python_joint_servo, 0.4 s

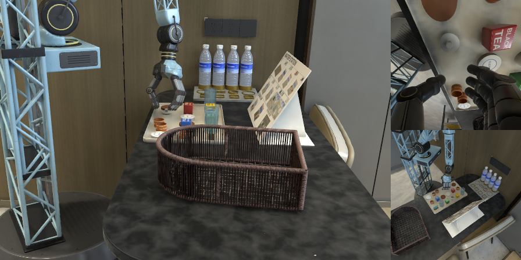R joints 6 36 -15 138 -27 15 54, 403 -200 66, -19 -21 -96, 69 -72 2, 46, tips 0 -36 176, 30 33 178, 0 33 178, -30 34 178. Torso joints 509. Base. Camera -353 -1631 523, 50 80 -33, 85 -53 2
arm.servo_j([0.110, 0.629, -0.253, 2.407, -0.464, 0.268, 0.941])
arm.gripper.move(0.046)
arm.move_thumb(0.000, -0.036, 0.176)
arm.move_index(0.030, 0.033, 0.178)
arm.move_middle(0.000, 0.033, 0.178)
arm.move_ring(-0.030, 0.034, 0.178)
torso.move(0.509)
base.move(0.000, 0.000, 0.000)

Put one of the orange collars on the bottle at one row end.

arm.servo_j([0.125, 0.588, -0.247, 2.409, -0.451, 0.316, 0.927])
